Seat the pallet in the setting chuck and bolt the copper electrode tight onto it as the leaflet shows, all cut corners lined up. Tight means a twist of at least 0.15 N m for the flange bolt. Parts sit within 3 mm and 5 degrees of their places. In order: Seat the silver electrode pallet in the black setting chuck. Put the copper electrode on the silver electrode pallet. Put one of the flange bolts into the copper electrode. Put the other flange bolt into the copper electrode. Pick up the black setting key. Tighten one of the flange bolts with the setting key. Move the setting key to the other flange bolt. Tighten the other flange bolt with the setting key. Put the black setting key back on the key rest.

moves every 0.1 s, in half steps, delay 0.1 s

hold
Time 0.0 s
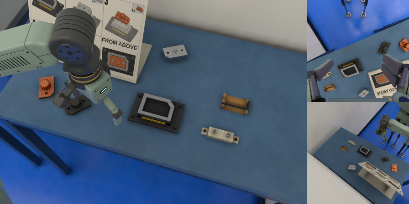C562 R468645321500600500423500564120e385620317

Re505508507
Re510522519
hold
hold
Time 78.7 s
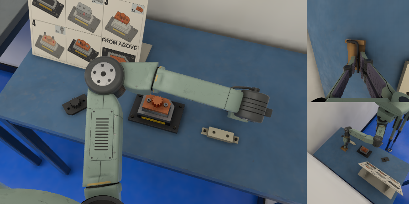C562 R570695349514587548475550417013e473639337

hold
R499492495
R497480489
R494458478497500501500
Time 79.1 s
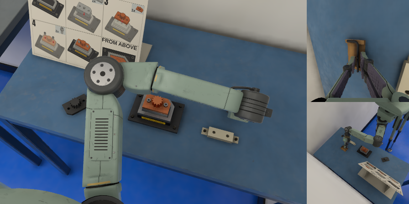C562 R570693349514587548476550417013e472638337

R490440469491500504537
R489420463473500510500
R487412462455500513500
R489416466444500516500
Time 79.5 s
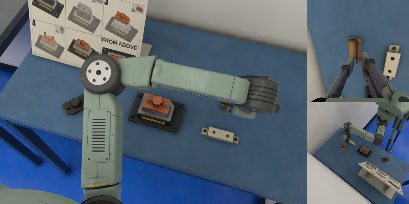C562 R567680342510593536474538411023e472633335

R492426470444500516500
R494444478457500514500
R496466486472500509500
R499486495
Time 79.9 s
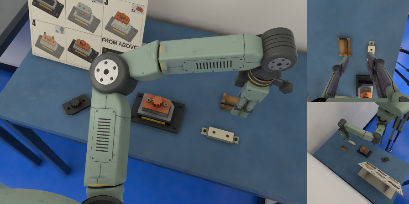C562 R566666337501600504472504404050e478631335

R501496498
hold
R500500500
hold
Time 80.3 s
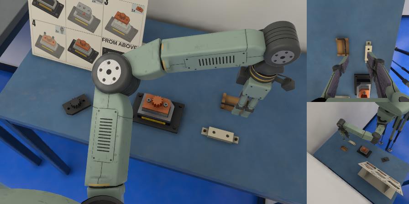C562 R566665336500600500472500404050e480631335

hold
hold
hold
hold
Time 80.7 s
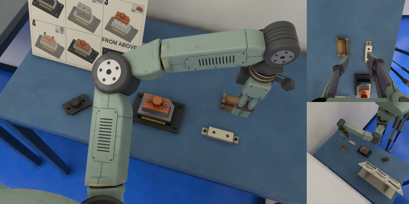C562 R566665336500600500472500404050e480631335

hold
hold
hold
hold
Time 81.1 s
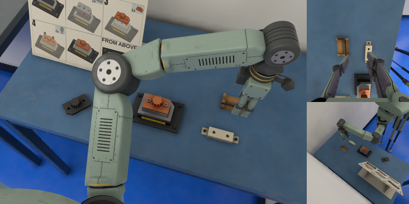C562 R566665336500600500472500404050e480631335

done
